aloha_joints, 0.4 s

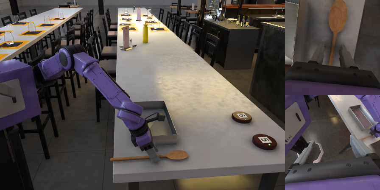R joints 124 55 88 105 132 89 -96, 387 -68 309, -24 77 -60, 85 46 26, 94. L joints 124 0 1 63 139 53 48, 698 304 18, 30 31 -90, 71 -71 -1, 42. Torso joints 712. Camera 1109 -267 601, -58 70 -43, 77 64 0
[2.157, -0.006, 0.015, 1.095, 2.426, 0.930, 0.835, 0.45, 2.158, 0.951, 1.530, 1.827, 2.298, 1.549, -1.681, 1.00, 0.712]

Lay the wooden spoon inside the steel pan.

[2.151, -0.005, 0.015, 1.089, 2.425, 0.926, 0.837, 0.02, 2.158, 0.951, 1.530, 1.826, 2.298, 1.550, -1.681, 1.00, 0.712]
